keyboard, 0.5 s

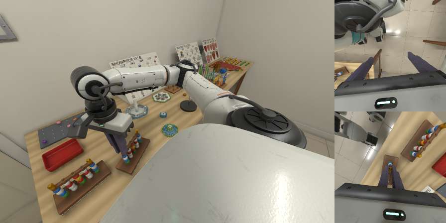R -165 369 232, 1 100 0, -96 1 28, 13. L -251 200 -269, 0 100 0, -50 0 -87, 128. Base. Head -60 39. Camera 490, 0 64 77, 100 0 0

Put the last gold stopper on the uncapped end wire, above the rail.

R> f6 x5
